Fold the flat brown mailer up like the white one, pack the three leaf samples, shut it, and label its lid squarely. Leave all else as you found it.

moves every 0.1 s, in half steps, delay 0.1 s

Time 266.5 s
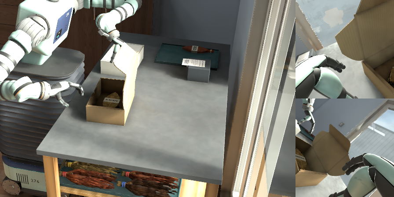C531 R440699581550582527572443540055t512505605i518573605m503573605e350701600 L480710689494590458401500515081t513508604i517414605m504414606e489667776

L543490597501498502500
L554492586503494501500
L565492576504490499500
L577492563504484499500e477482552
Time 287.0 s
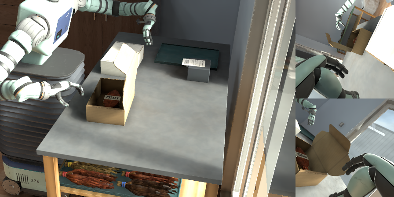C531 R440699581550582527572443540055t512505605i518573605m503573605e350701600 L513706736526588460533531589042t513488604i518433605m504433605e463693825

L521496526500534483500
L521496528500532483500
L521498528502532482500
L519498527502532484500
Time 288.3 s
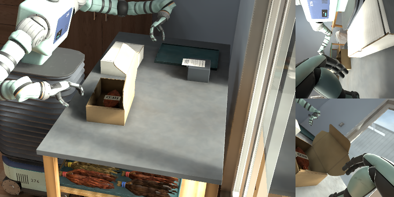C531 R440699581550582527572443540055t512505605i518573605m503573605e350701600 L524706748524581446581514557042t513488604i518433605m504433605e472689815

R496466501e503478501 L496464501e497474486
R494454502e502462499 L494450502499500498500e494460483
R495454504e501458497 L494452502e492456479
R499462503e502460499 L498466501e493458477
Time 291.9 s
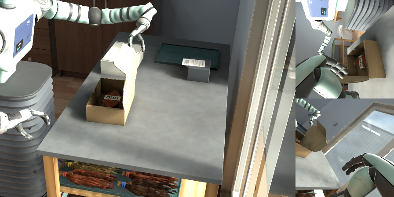C531 R422688515549582530570443543055t512505605i518573605m503573605e331690530 L498695687526581447578514561042t513488604i518433605m504433605e441678746

R548502552485470489500 L502494499
R546502553487468488500t500504500i500495500m500495500
R544500554486468486500t500504500i500497500m500498500
R546500553486468486500t500506500i500496500m500497500 L497496503
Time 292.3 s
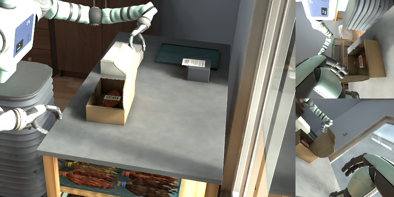C531 R432689526549581533553443563047t513509605i518569605m503568606e342692528 L499694687526581447578514561042t513488604i518433605m504433605e442677746

R546500553485468489500t500501500i500499500m500499500 L497496503
R546500553485470489500t500505499i500496499m500498499
R546502553486470486500t500499500i500501500m500501500
R546502553486468486500
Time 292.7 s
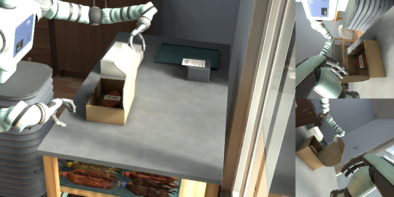C531 R443690537548580535531447579040t513512605i518565605m504566605e355693526 L499694687526581447578514561042t513488604i518433605m504433605e441677746

R548500552487468488500t500498500
R548500552487470488500
R546500553486470486500
R546500553486470486500
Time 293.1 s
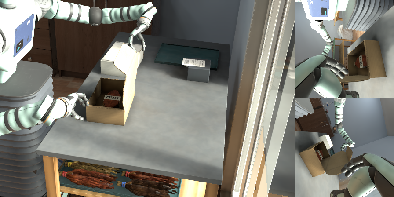C531 R454691549546580539505454589042t513512604i518567605m503567605e370692526 L499694687526581447578514561042t513488604i518433605m504433605e441677746

R546500553485470489500
R546500553485470489500
R546502553486470486500
R545502551486470486500
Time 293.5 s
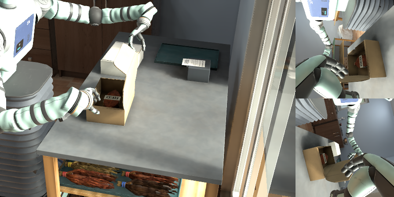C531 R465692560544580541480465591042t513512604i518567605m503567605e386690530 L499694687526581447578514561042t513488604i518433605m504433605e441677746

R548500552486470486500
R548500552484470487500
R546500553485470489500
R542500548487472488500
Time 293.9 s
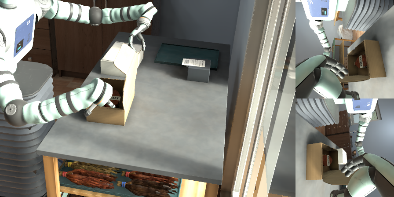C531 R476693572542580542455478587042t513512604i518567605m503567605e403686537 L499694687526581447578514561042t513488604i518433605m504433605e441677746

R524498529493482492500
R506496510497494497500
hold
hold
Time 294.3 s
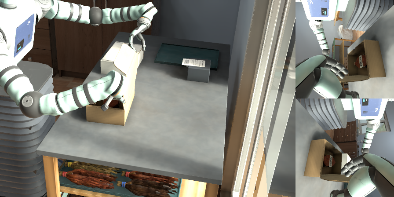C531 R483694578540581543442486581042t513512604i518567605m503567605e412683542 L499694687526581447578514560042t513488604i518433605m504433605e441677746

hold
hold
hold
L499498498
hold
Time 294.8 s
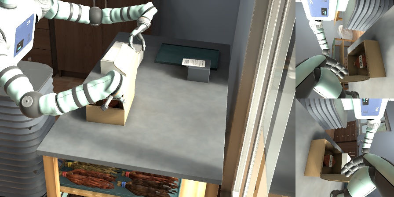C531 R482694578541581543443486581042t513512604i518567605m503567605e412683542 L499694687526581447578514561042t513488604i518433605m504433605e441677746

hold
hold
L496496501
Re498482488
Re494464474
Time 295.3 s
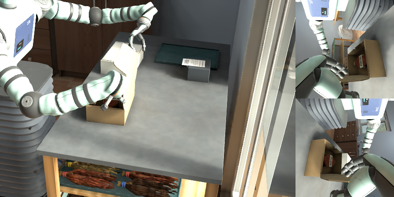C531 R482694578541581543443486581042t513512604i518567605m503567605e412683542 L499694687526581447578514560042t513488604i518433605m504433605e441677746

Re494458474
Re496460478
hold
hold
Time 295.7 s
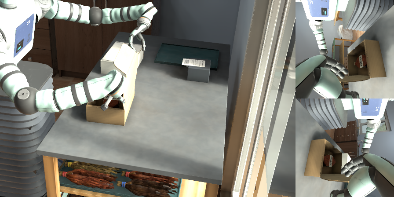C531 R482694578541581543443486581042t513512604i518567605m503567605e410674536 L499694687526581447578514561042t513488604i518433605m504433605e441677746

hold
R502506523 L494506479
R507516547t500503500i500497500m500497500 L489516455t500497500i500503500m500503500
R507518553t500505500i500495500m500495500 L491518448t500495500i500505500m500505500
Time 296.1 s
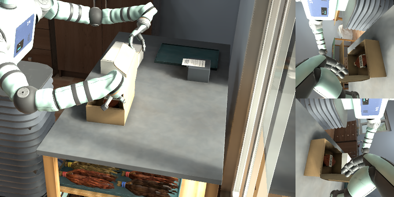C531 R483694580541581543443486581042t513512604i518567605m503567605e410674537 L499695685526581447578514560042t513488604i518433605m504433605e442678745

R504516550t500505500i500495500m500495500 L492516452t500495500m500505500
R502514540t500504500i500495500m500495500 L491512460t500495500i500505500m500505500
R501510532t500504500i500495500m500495500 L491508471t500496500i500505500m500505500
R499504520t500504500i500495500m500495500 L494504483t500496500m500505500
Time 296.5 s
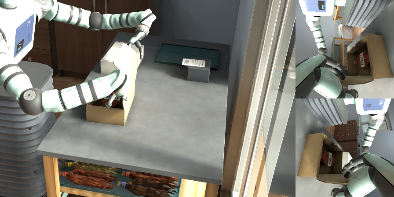C531 R485699591541581543443486581031t513517604i518561605m504561605e413679542 L497699674526581447578514560031t513483605i518439605m504439605e442683740

Rt500504500i500495500m500494500 L497500493t500496500i500505500m500505500
Rt500504500i500495500m500494500 Lt500496500i500505500m500505500
R498498501t500504500i500495500m500494500 Lt500495500m500505500
Rt500504500i500495500m500494500 L496498501500498500500t500495500i500505500m500499500
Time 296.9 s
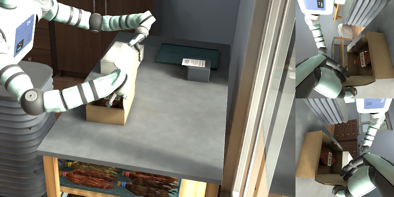C531 R485700593541581543443486581022t513521604i518556605m504555606e413679542 L497700672526581447578514561022t513479605i518444605m504444605e443683739

Rt500499500i500495500m500499500 Lt500501500i500505500
Rt500499500i500495500 Li500505500
Ri500494500 Li500505500
Ri500494500 L497496499t500501500i500505500
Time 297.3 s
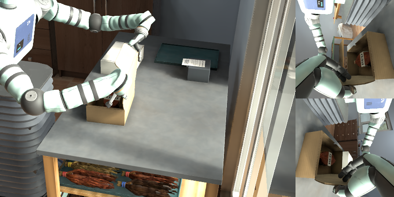C531 R485700593541581543443486581017t512521605i518550606m504552606e413680542 L497700673527581447578514561018t513477605i518450605m504443605e442684740

R496496500i500494500 Li500505500
R492496501500504500500t501507499i500496499m500497499e496496495 L492496501500496500500i500506500
R486496503500508500500t502519495i499490495m500492497 L485496499500492500500t500492498i500504498m500503499
R478496509500516500500t503529489i499484491m500489495 L478496498499484498500t502479493i499511494m500508497
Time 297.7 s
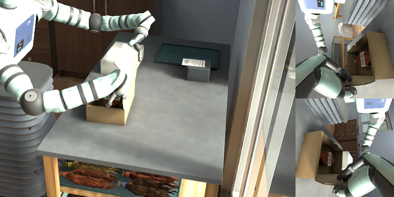C531 R485700593541581542444486581014t512522604i518543606m504553606e412679541 L496700673527581448577514562017t513478605i518455606m504443605e442684740

R475496512500524500500t503530487i499484490m500486494 L471498496498476501500t503468487i498517490m500511496
R472498515500530500500t504528486i499485491m501486493 L467498493500470500500m500510496
R471498520500536500500i499485491m501486494 L470498488500466500500t503481492i499511494m500507497
R475496524502538499500t505528486i499484491 L472496483500464500500t505480491i499512493m500507497
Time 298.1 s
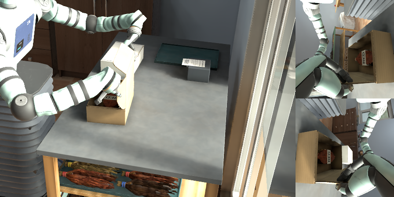C531 R480700595547581534458487590001t511529603i517538603m503549605e405682536 L491700672536581453565514574002t511469603i518461603m503448604e436688747

R480496527502536499500t505528486 L473496480500462500500t505477489i498514492
R485498527500536500500i498482489m500492496 L476498477498464501500t506474486i499516490m500507497
R487498528500536500500 L480498476498464501500
R491498527500536500500i498480488m500495498 L484498476500464500500t506472486i498518490m501508497
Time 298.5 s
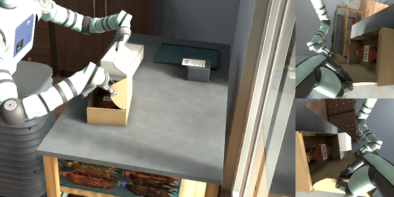C531 R476700600555581519485487598000t513531603i517539604m503543603e398684532 L486700668547581465542514589001t511469603i517461603m503450603e429693751

R494498524500536500500 L487496477500464500500
R496496523501534497500 L490496478499464498500
R498496522499534498500 L492498479499464498500
R499498520500536500500t502526486i498478486m501497498 L495498481500464500500e505520473
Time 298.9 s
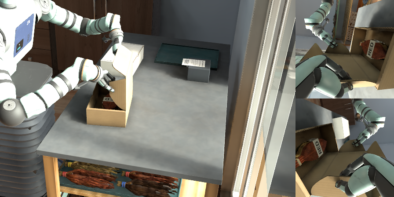C531 R475700605559581504512486598000t514531603i517540604m503542603e397684532 L484700664555581479516514598000t511469603i517461604m504452603e428695751

R502498516500538500500 L498496484500464500500t507472485i498519488m500504498e507522467
R501498515500538500500 L499496485502462499500
R501498513500536500500 L497498486502462499500
R501498508498536501500 L498496490500464500500
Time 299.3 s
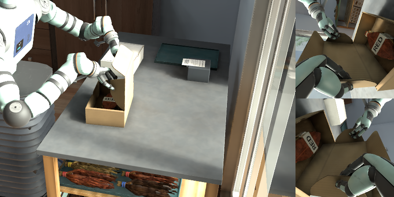C531 R476700608558581488539486591000t514532603i517540604m504543603e400689536 L484700661559581495489514598000t511468603i517461604m504453603e429699745

R502496506497534499500 L499496492500466500500
R500496504497522499500 L499496496502478499500
hold
Lt507475488i498518490m499504499
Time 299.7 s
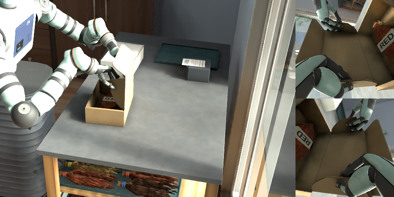C531 R476700609554581476558485580000t513532603i517540604m504544604e404692542 L483700660559581508467515593000t511468603i517461604m504452603e430702738

Lt506481492i498514493m499501500
R500498500500498500500
R497498499500490500500t503525487 Lt506481492i498515492
R497498499500480500500 L499498496
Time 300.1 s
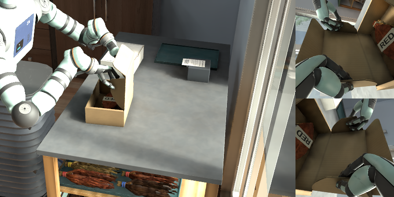C531 R476700609554581475558486580000t513531603i517540604m504544604e404692542 L484700660559581509467514593000t512469603i518461604m503452604e430702738

R497496499500476500500
R499496498500476500500i498477485 L499498496t506478490i498515491m500502499
R499498498500474500500 L499498496t507475488i498517490m500503499
R497498499500474500500 L497498497t507472485i498519488
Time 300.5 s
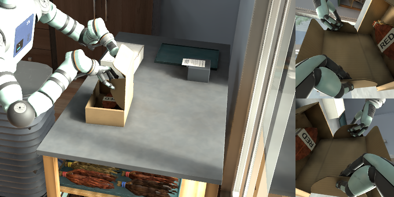C531 R476700609557580484544486588000t513531603i517540604m504543603e402689538 L484700659559580509466514593000t512469603i518461604m503452603e430702738

R498498501500474500500t502526487m500497499 L497498497t507471484i498520487m500503498
R498498501498476501500 L499498496
R498498501500486500500 Lm500503499
hold
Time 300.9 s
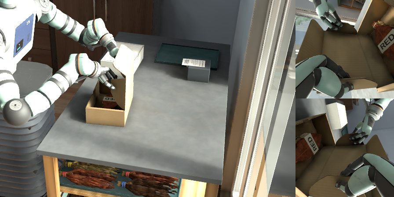C531 R476700609559580495527486595000t514531603i517540604m504542603e400685534 L483700658559580509466514593000t512469603i517461604m503454603e431702737

Rt501526487i498476484m500499499
hold
hold
Re508466488
Re512430476
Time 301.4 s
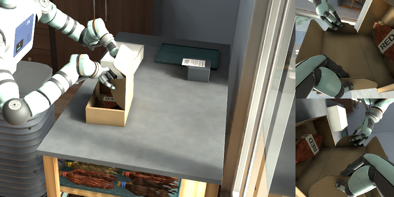C531 R476700609559580497525485596000t514531603i517540604m503542603e400685534 L483700658559581509466514593000t512468603i517460604m503454603e431702737

Re512418476
Re513418484
Rt500526487m501500500e513422489 Li498521487m501501500
Re516424498
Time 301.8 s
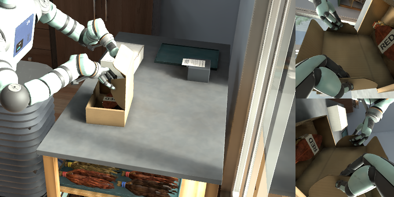C531 R476700609559580496525486596000t514531603i517540604m503542603e402668529 L483700658559580509466514593000t512468603i517460604m503454603e431702737

Re513436501 Lt507475487i498520488
Lt507472485i498522486m500502499
hold
hold
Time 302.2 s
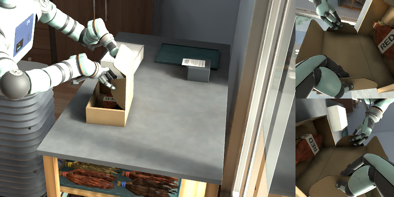C531 R476700609559580496525486596000t513531603i517540604m504543603e404656528 L483700658559581509466514593000t513468603i517460604m504454603e430702737

R489504504498498490500i498475483m499500500 L487502501498500488500
R478510504496498478500 L477508500498500477500
R472514504495500470500 L471514503497500471500
R472518506496500467500t500525488i498476484m500494496 L471516503497500469500
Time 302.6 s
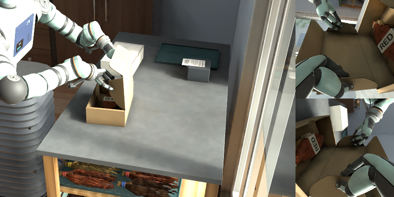C531 R473701609567574495523485596000t513531603i517540604m504543603e401660527 L481701659567574508468519593000t512468603i517460604m504454603e427705738

R472520506498502467500 L473518502496500467500
R474520506499508468500 L475520501496500467500
R478522504501512470500t500526487m501496498 L475520503497500469500
R480520503503516469500 L478520504497500471500
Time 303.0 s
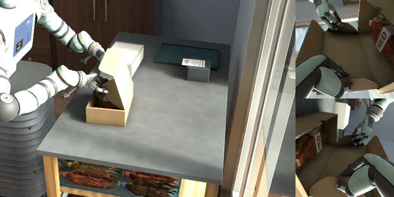C531 R468705610582556492522481596000t513531603i517540604m503541602e393676527 L476705659583556506474529592000t512468603i517460604m504454603e414713742

R484520502506520470500e449598530 L482520503498500473500
R485518501507522474500e448592537 L484518502497500475500
R487518499510522475500 L484518504498500477500
R489518498510520475500 L487518505498500477500
